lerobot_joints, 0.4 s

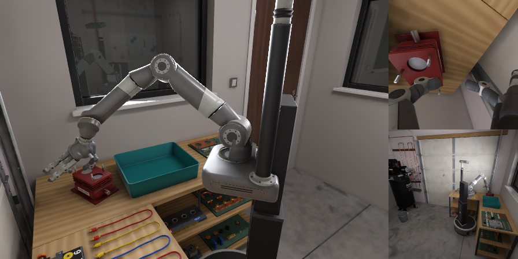R joints 4 46 23 87 -46 33 -37, 781 132 193, 41 4 -91, 35 91 20, 50, tips 0 -38 159, 30 125 157, 0 35 161, -30 124 158. Torso joints 835. Base. Camera -18 866 753, 26 -90 -35, -96 -28 0
{"j1.pos": 4.3, "j2.pos": 45.9, "j3.pos": 22.5, "j4.pos": 87.3, "j5.pos": -45.7, "j6.pos": 33.2, "j7.pos": -37.0, "grip.pos": 33, "thumb_x.pos": 0.0, "thumb_y.pos": -37.9, "thumb_z.pos": 159.2, "index_x.pos": 30.3, "index_y.pos": 125.1, "index_z.pos": 156.5, "middle_x.pos": 0.0, "middle_y.pos": 35.3, "middle_z.pos": 161.3, "ring_x.pos": -30.3, "ring_y.pos": 123.8, "ring_z.pos": 157.9, "t1.pos": 835.0, "forward.pos": 0.0, "left.pos": 0.0, "turn_left.pos": 0.0}

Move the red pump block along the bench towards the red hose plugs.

{"j1.pos": 3.4, "j2.pos": 48.4, "j3.pos": 21.7, "j4.pos": 85.3, "j5.pos": -45.8, "j6.pos": 33.8, "j7.pos": -36.5, "grip.pos": 29, "thumb_x.pos": 0.0, "thumb_y.pos": -33.9, "thumb_z.pos": 158.2, "index_x.pos": 30.3, "index_y.pos": 123.1, "index_z.pos": 158.5, "middle_x.pos": 0.0, "middle_y.pos": 30.3, "middle_z.pos": 160.3, "ring_x.pos": -30.3, "ring_y.pos": 122.8, "ring_z.pos": 157.9, "t1.pos": 835.0, "forward.pos": 0.0, "left.pos": 0.0, "turn_left.pos": 0.0}
